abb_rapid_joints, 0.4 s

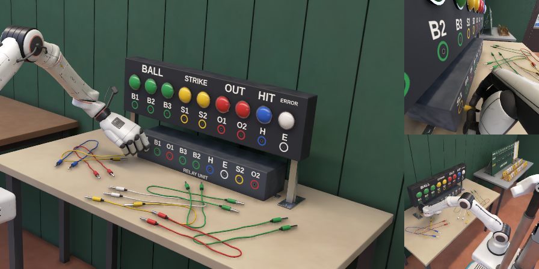R joints -16 51 79 -79 62 145, 826 29 42, 55 -3 -84, -6 -100 0, 0, tips 23 51 154, 26 78 156, 9 64 89, -15 61 79, -31 59 72. Torso joints 523. Base. Camera -639 -1308 755, 77 56 -30, 60 -80 7
MoveAbsJ [-15.5,51.2,78.9,-79.3,62.4,145.1], vmax, fine, tool0;
g_MoveTo 0.0;
Set_thumb [23.4,50.5,154.2];
Set_index [26.1,77.9,156.4];
Set_middle [9.5,64.3,89.2];
Set_ring [-14.6,61.0,79.4];
Set_little [-31.1,59.3,72.4];
Set_torso [522.6];
Set_base [0.0,0.0,0.0];

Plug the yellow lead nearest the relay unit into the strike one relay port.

MoveAbsJ [-15.1,53.6,74.6,-78.5,63.0,142.5], vmax, fine, tool0;
Set_thumb [27.4,73.9,141.8];
Set_index [31.3,55.1,141.7];
Set_middle [9.5,64.3,89.5];
Set_ring [-14.3,61.4,78.6];
Set_little [-31.2,59.9,72.3];
Set_base [0.1,0.0,0.0];
